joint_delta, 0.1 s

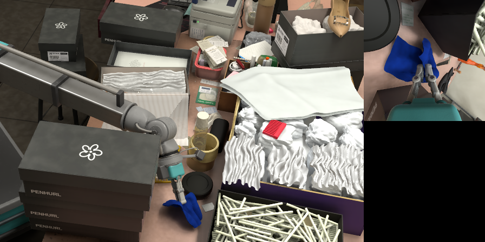R joints -26 197 197 -29 -55 128, 972 357 815, 69 -11 -72, 72 -1 69, 2. Torso joints 455. Camera 1658 -247 1913, -57 48 -67, 59 80 7

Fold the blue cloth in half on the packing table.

R495494494406554591503
